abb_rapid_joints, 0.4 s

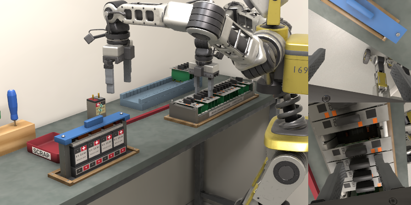R joints 101 49 -109 133 -93 81 11, 310 -172 86, 0 -6 -100, -95 32 -2, 50. L joints -26 124 30 94 120 -88 20, 419 381 265, 0 0 -100, 0 -100 0, 110. Torso joints 422. Base. Camera -183 1695 687, 33 -89 -32, -94 -35 -1
T_ROB_R: MoveAbsJ [100.8,49.3,-109.0,133.0,-92.5,80.8,11.3], vmax, fine, tool0;
T_ROB_R: g_MoveTo 49.8;
T_ROB_L: MoveAbsJ [-25.7,124.1,29.9,94.2,120.3,-87.6,19.9], vmax, fine, tool0;
T_ROB_L: g_MoveTo 110.0;
Set_torso [421.6];
Set_base [0.0,0.0,0.0];

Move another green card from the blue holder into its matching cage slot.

T_ROB_R: MoveAbsJ [107.0,54.3,-104.0,131.4,-83.3,86.9,4.0], vmax, fine, tool0;
T_ROB_L: MoveAbsJ [-25.8,124.2,30.0,94.2,120.3,-87.6,20.0], vmax, fine, tool0;
